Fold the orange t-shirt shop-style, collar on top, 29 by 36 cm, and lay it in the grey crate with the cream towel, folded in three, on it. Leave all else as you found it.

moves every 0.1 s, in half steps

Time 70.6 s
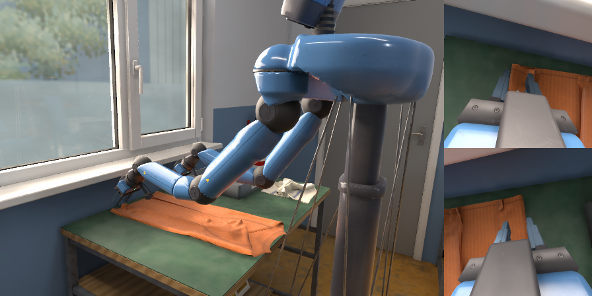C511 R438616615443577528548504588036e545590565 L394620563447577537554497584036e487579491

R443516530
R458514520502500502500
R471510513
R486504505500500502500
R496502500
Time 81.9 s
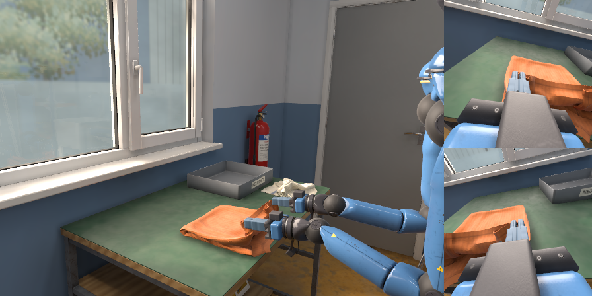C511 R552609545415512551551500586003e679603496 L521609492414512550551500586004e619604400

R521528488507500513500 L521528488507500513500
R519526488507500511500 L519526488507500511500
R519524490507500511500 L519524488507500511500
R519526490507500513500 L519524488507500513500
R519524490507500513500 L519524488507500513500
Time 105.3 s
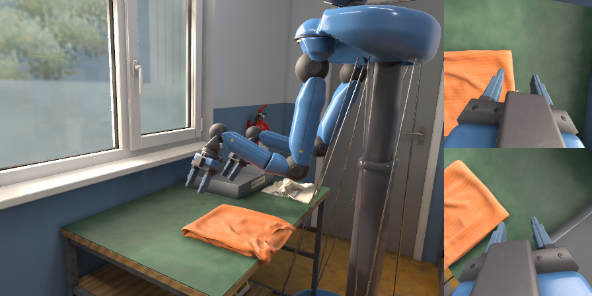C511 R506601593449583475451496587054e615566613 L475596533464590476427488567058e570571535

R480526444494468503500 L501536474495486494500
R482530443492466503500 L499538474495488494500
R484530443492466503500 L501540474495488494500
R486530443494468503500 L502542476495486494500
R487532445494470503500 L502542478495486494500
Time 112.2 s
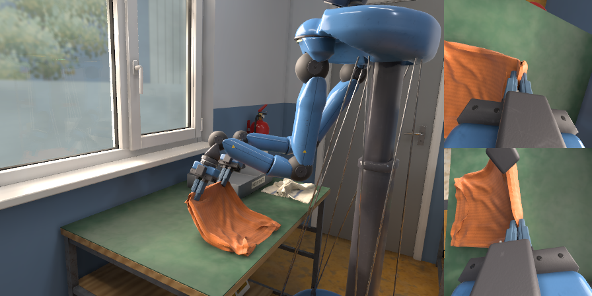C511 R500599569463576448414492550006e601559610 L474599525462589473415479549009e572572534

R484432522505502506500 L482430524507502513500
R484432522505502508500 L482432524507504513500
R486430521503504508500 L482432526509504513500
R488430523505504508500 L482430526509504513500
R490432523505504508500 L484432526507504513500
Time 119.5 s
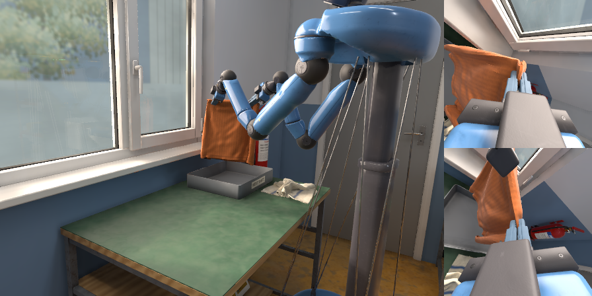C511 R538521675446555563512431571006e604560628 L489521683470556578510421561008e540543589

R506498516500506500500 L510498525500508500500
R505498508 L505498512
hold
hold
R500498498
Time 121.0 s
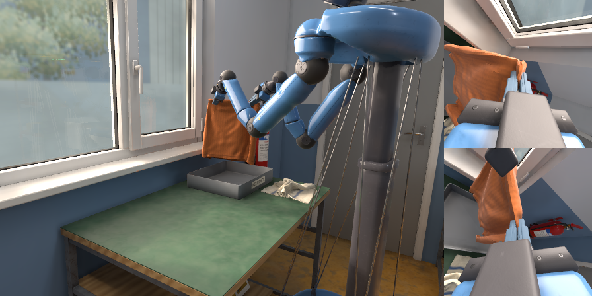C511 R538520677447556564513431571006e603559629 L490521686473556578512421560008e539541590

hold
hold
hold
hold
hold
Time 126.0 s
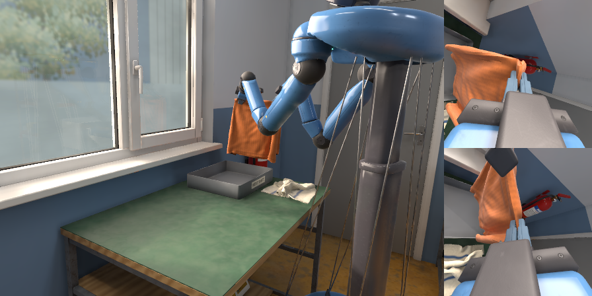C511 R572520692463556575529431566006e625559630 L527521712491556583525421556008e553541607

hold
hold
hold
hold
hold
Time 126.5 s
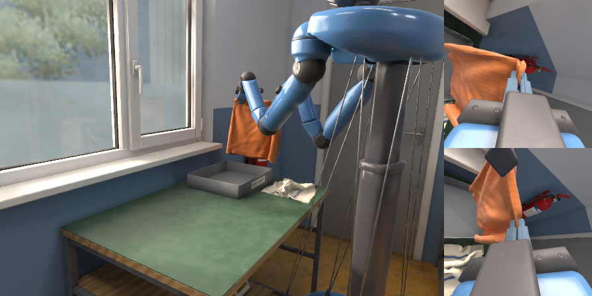C511 R572520692463556575529431566006e625559630 L527521712491556583525421556008e553541607

hold
hold
hold
hold
R498498504500502500500 L499498506
R495498511 L497498514500504500500
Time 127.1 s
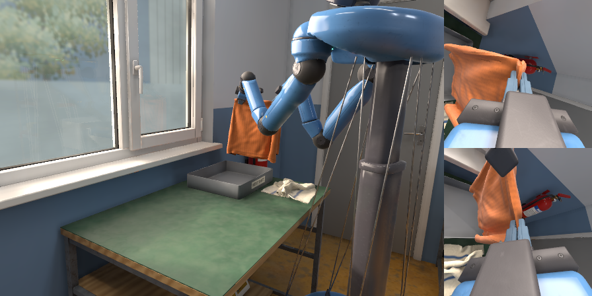C511 R572520692464556575529431566006e624559630 L527521712491556583525421556008e553541608

R494500519500504500500 L497500526502506500500
R491500527500506500500 L493502535502506500500
R489500533500508502500 L494500543502506502500
R490500537500508502500 L495500549502508502500
R494500539500508502500 L497500551502508500500
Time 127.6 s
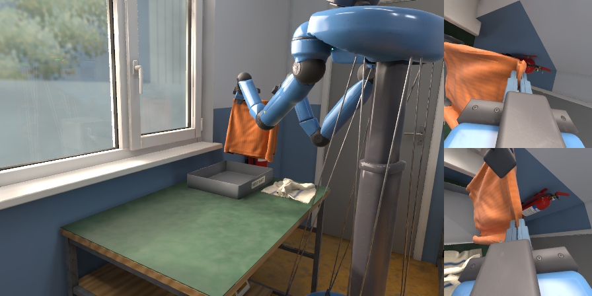C511 R569521700468556577533431564006e622557633 L525521723496555583528421554008e551534612

R496500541500508500500 L499500550500508500500
R498500540500506500500 L503500552500506500500
R500502540500506502500 L505502550502506500500
R504506542498506502500 L509506549502506502500
R508508541498506502500 L511508549500506502500
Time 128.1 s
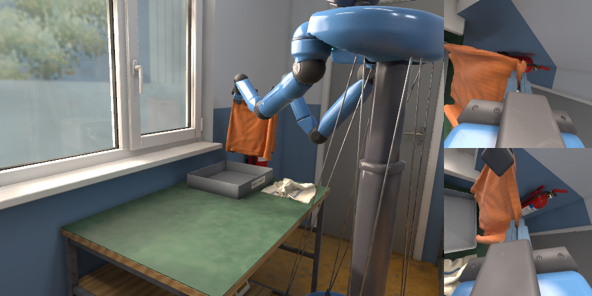C511 R568522712472556578538432563006e621554639 L526522737502555584531420552008e550523619

R510514539 L513512547
R512520539500504502500 L514518545502504500500
R514526537 L518528540
R513530531500502500500 L517532532
R512534521 L512534523500502502500
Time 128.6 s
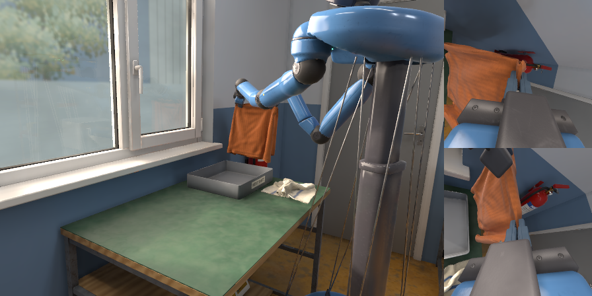C511 R572528722474557578540433562006e626556642 L530529749504555584532420551008e552511625

R511532513 L507530513
R507524507 L507524505
R502516502 L504516504
R502508498
hold
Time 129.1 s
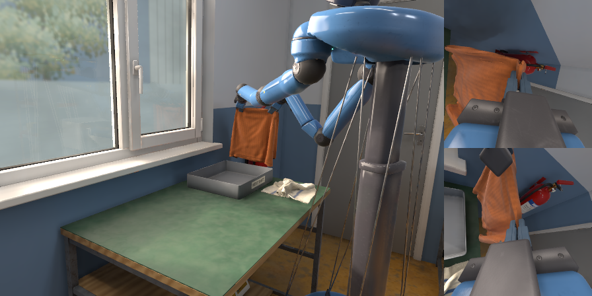C511 R573535725474557578540433562006e629558640 L531535752504555584533420550008e552508626

R500498500 L502500498
hold
hold
hold
hold
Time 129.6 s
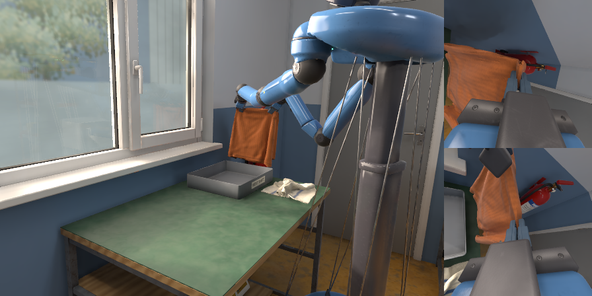C511 R573535725474557578540433562006e629558640 L531535752504555584533420550008e552509626

hold
hold
hold
hold
hold
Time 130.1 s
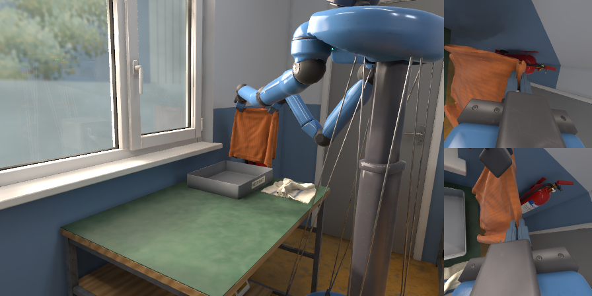C511 R573535725474557578540433562006e629558640 L531535752504555584533420550008e552509626

hold
hold
hold
hold
hold
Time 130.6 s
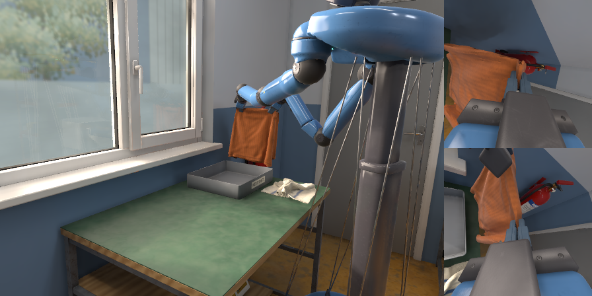C511 R573535725474557578540433562006e629558640 L531535752504555584533420550008e552509626

hold
hold
hold
R502506498 L500506498
R502516496 L502516496
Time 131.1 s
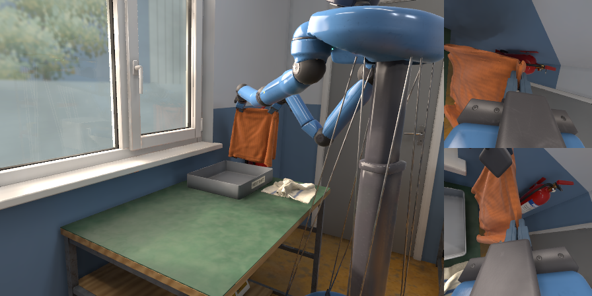C511 R573535725474557578540433562006e630558640 L531536752504555584533420550008e552509626

R501530492 L501528494
R501540488498500502500 L499538490
R496544480 L494546480
R491546473 L489546473
R482540462496500502500 L480540462498500502500
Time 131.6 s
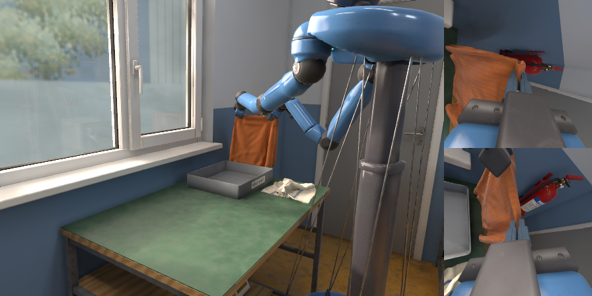C511 R572546721474557578541434563006e634563633 L530547748504555584533420551008e552518622

R475532454494500505500 L473532454494500505500
R473524450492500505500 L471524451492500505500
R469518449492500505500 L471520449492500505500
R469514449492500505500 L467514449493500507500
R469512449490500505500 L467512449493502507500
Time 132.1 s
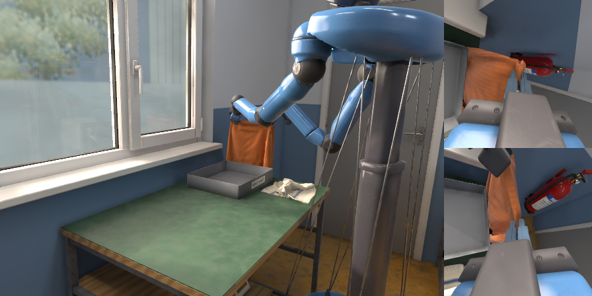C511 R564553707471561574543440567006e635564627 L522554734501560580536425556008e550531614

R467510447489500507500 L467512449493502507500
R467512447489500507500 L467512449492500505500
R469514449489500507500 L467514451492500505500
R469516451489500507500 L469518451492500505500
R469520449487500509500 L469520451492500505500
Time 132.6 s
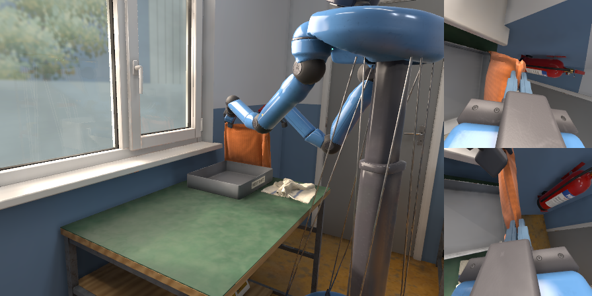C511 R555557693467566567547450573006e632564624 L513558720499566576540431560008e547539606

R469522451487500509500 L467522451494500505500
R469524453489500507500 L469524451494500505500
R469526453489500507500 L471526453492500505500
R471530453489500507500 L471530455492500505500
R473532454489500507500 L472532457492500505500
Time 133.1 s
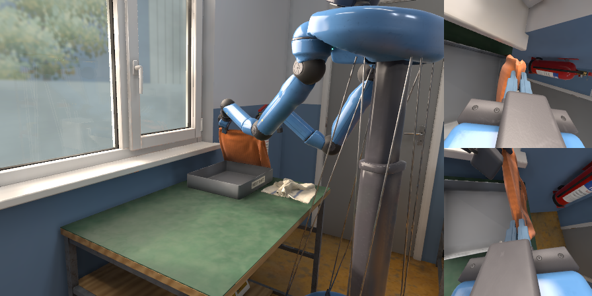C511 R546564680462571560551462577006e632565620 L504565707496570571542436565008e545546599

R476530462491500507490 L476532464492500505500
R481528470492500505500 L481528470494500505500
R488520477494498503500 L486520477496500504500
R492514485496498502500 L490514485496500502500
R495506492
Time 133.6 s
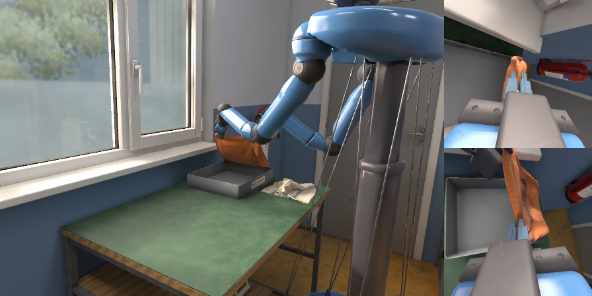C511 R542571672459573555552469580005e633565618 L499572700494573568544441567008e545549594

hold
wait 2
L500498498
hold
hold
L500500500
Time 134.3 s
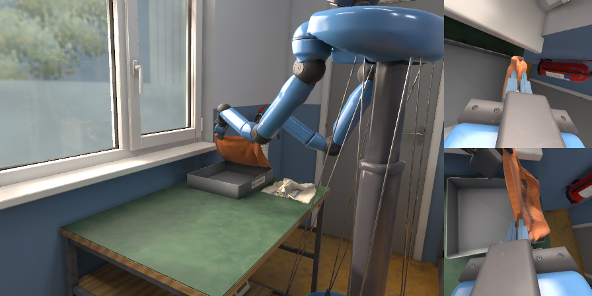C511 R541571672459573555552469580005e633565618 L499572699494573568544441568008e545549594

R502500498498500500500
hold
hold
hold
hold
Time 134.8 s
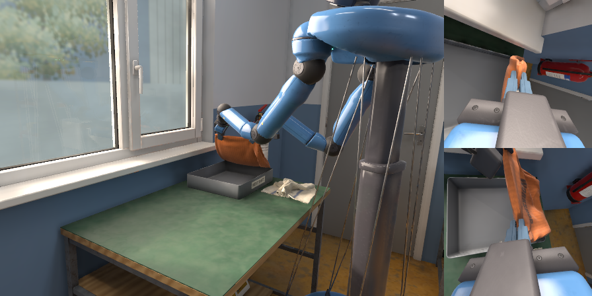C511 R541571672459573554552470580005e633565618 L499572700494573568544441568008e545549594

R502498500
L502498498
hold
L500498500
hold
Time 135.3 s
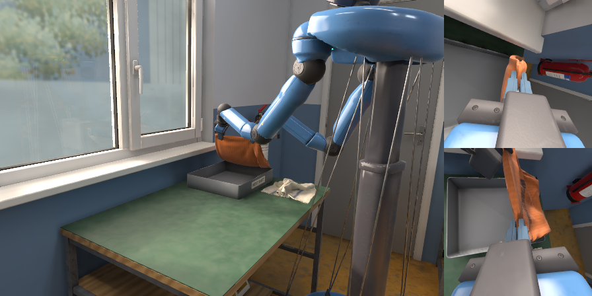C511 R542571672459573554552470580005e633565618 L499572699494573568544441568008e545549594

hold
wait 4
R500500498 L500500498
R497504494498500502500 L497504494498500502500
R495510490 L495510490
R490518485496500502500 L490518485496500502500
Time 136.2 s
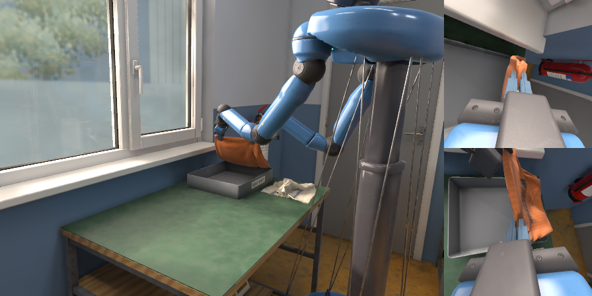C511 R541573671458573554552471580005e633566617 L498574698493574567544442568008e545549594

R488526477492500505500 L488526479494500505500
R485532473491500507500 L484532475494500505500
R483536469491500507500 L481536472492500505500
R483538469490500505500 L481540470492500505500
R481540470490500505500 L481540470493500507500
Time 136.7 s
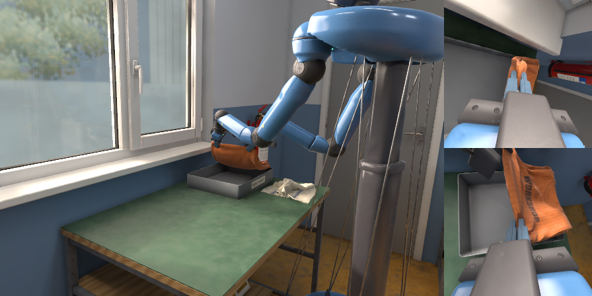C511 R536583663455575548553480582005e635566615 L494584691490577563547448572008e545552590

R481538470491500507500 L481538470493500507500
R483538469491500507500 L483538469492500505500
R483538469492500505500 L481538472492500505500
R481538470492500505500 L481538472492500505500
R481538470492500505500 L481538470492500505500
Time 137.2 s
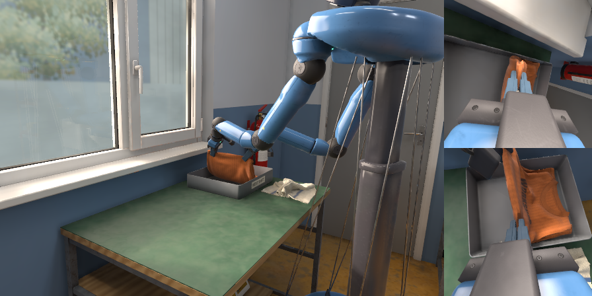C511 R530594655451576542554489583005e636567614 L488595683487581557549455575008e545554586

R483538469492500505500 L481540470492500505500
R483538469492500505500 L481538470493500507500
R483538471492500505500 L481536472493500507500
R483534473492498505500 L486534475492500505500
R486528477494498505500 L488528479494500505500
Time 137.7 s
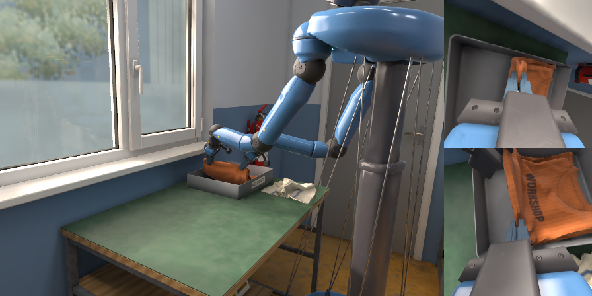C511 R526604648448577537554497584005e635567612 L484605675483584552551462577008e544555584

R490520483496500504500 L490522483494500503500
R495512488496500502500 L493514489
L495504494498500502500
hold
hold
hold
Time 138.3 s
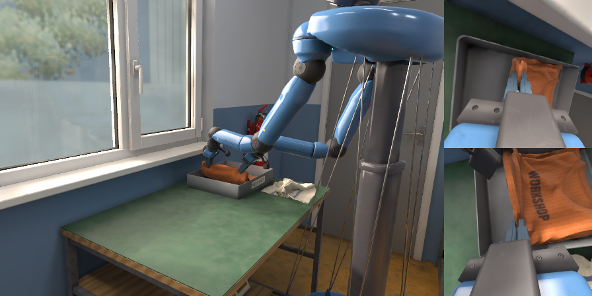C511 R524607646447577536554499584005e635567612 L482608673482585550551465578008e544556583

hold
R498504496 L498504496
R495508492498500502500 L495508492498500502500
R493514489496500502500 L493514489496500502500
R492518483496500502500 L492518485494500503500
R490522479494500503500 L488522481494500505500
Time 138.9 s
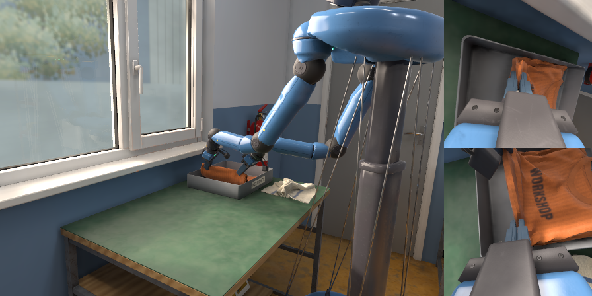C511 R523610643446577534554501584005e634566612 L481611671481586548552467579008e544556582

R488524477494500505500 L486524477494500505500
R486524477494500505500 L486524475492500505500
R486526475494500503500 L486524475492500505500
R485526473494500503500 L486524475492500505500
R487524473494500505500 L485524473492498505500
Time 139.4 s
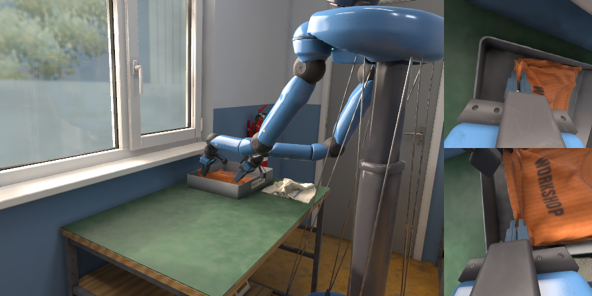C511 R519617637444577531554506584005e631565611 L477618665478588543553474581008e543556581

R488520477494500505500 L486522477492498505500
R490516481494500503500 L490518481494500505500
R492512485 L492512485496500504500
R495508490498500502500 L493508489496500502500
R497502494
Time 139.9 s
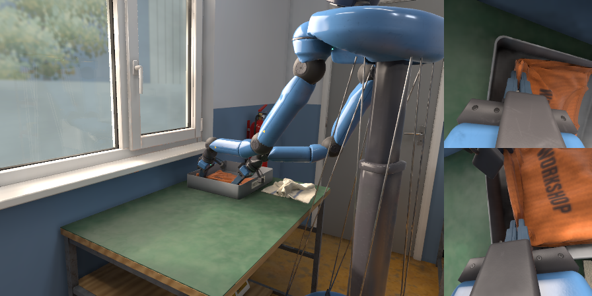C511 R516621632442576528554511583005e629565610 L474622660475589539553479582008e543557580

hold
hold
hold
hold
R505490506 L505490506502500500500
R509480513502500498500 L509478511504500500500
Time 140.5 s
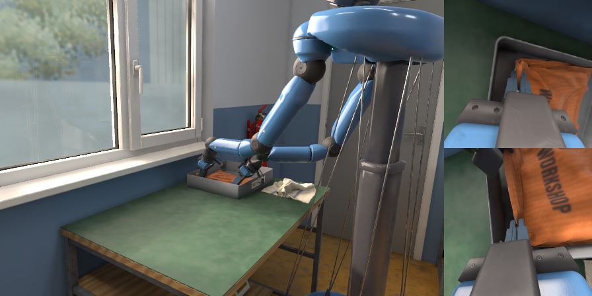C511 R516621632441576528554511583005e630565610 L474622660475588539553479582008e543557580

R514468519504500496500 L514468519506500497500
R516458525506500495500 L516460525508500495500
R521450532508500495500 L521448532509500493500
R524444536508500495500 L524442536509500493500
R524440538510500495500 L524440538509500493500
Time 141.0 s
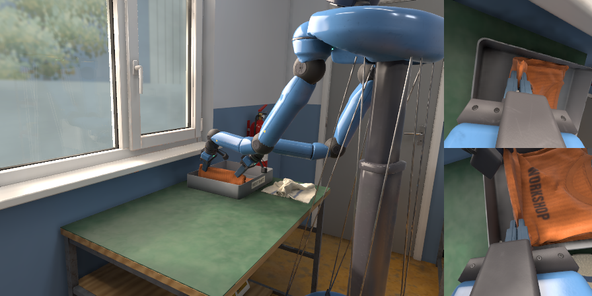C511 R521609640445577532554504584005e633566611 L479609668479586546552470580008e544557581

R526440540509500493500 L526440540511500493500
R526440540511502493500 L526440540513502493500
R524442540511502493500 L526440540513502493500
R524442540513502491500 L526440542511500491500
R526440540513502491500 L526442542511500491500
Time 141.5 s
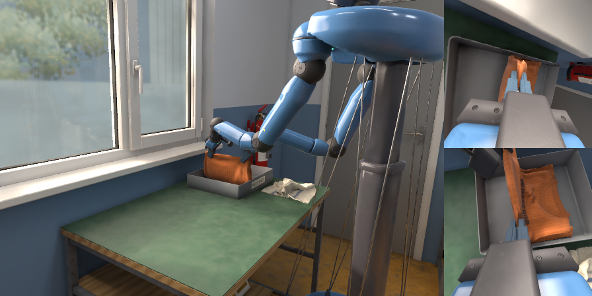C511 R528592651450577541555491583005e634566613 L486593679486582555549458576008e545555584

R526440540513502491500 L526442542513502493500
R526442542515500490500 L528440543513502493500
R528442541515502490500 L528438543513502493500
R528440541515502490500 L528440543511502493500
R526440542515502490500 L528440543511502493500
